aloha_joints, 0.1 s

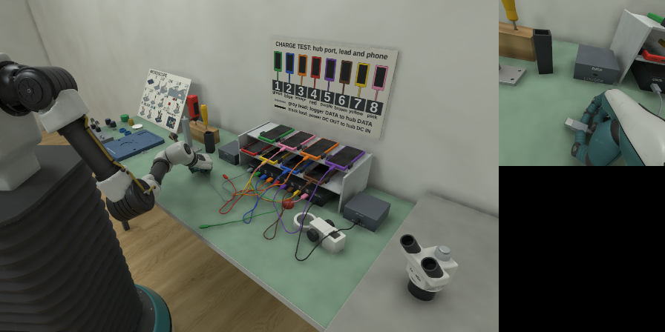R joints -11 26 99 0 -48 76, 429 -398 758, 35 26 -90, 60 -80 0, 2, tips 18 34 106, 18 59 108, 7 43 68, -10 40 60, -21 40 55. Torso joints 359. Base. Camera -634 -709 1442, 85 8 -52, 7 -100 -4
[-0.192, 0.448, 1.733, -0.003, -0.834, 1.334, 0.02, 0.018, 0.034, 0.106, 0.018, 0.059, 0.108, 0.007, 0.043, 0.068, -0.010, 0.040, 0.060, -0.021, 0.040, 0.055, 0.359, 0.000, 0.000, 0.000]

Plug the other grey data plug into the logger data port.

[-0.211, 0.496, 1.813, 0.028, -0.896, 1.358, 0.00, 0.019, 0.043, 0.102, 0.020, 0.049, 0.103, 0.007, 0.043, 0.065, -0.010, 0.040, 0.058, -0.020, 0.041, 0.053, 0.359, 0.000, 0.000, 0.000]
